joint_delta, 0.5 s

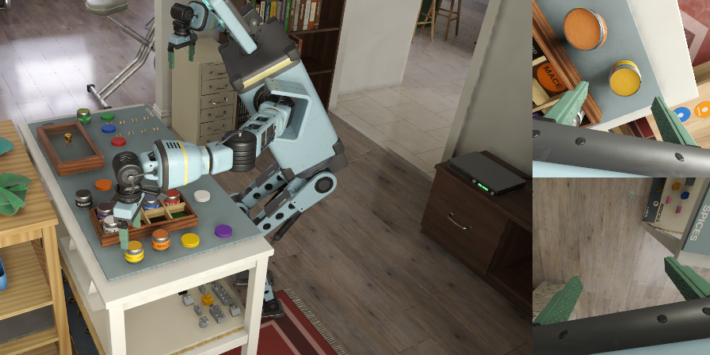R joints 160 92 -106 130 -76 109 -93, 333 -420 181, 0 -1 -100, 73 69 -1, 110. L joints 130 64 -100 54 95 -90 -30, 541 622 96, 0 -1 -100, 32 95 -1, 85. Torso joints 349. Base. Camera 504 1861 1072, -21 -82 -53, -98 19 9

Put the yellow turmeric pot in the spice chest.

L497506500504495503501500 B500500500
